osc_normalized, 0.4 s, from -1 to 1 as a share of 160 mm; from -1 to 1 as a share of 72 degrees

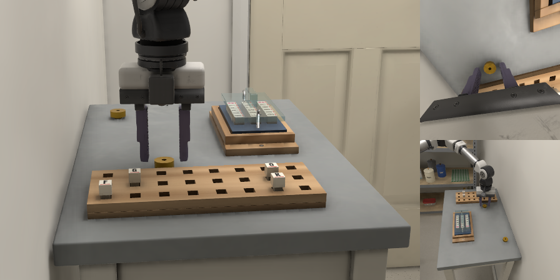R 713 -227 886, 0 0 -100, -90 43 0, 42. Base. Camera 1052 552 1168, -44 -84 -30, -88 47 0

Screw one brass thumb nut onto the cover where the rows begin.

[-0.005, 0.004, -0.057, -0.001, -0.002, 0.001, 0.96, 0.000, 0.000, 0.000]
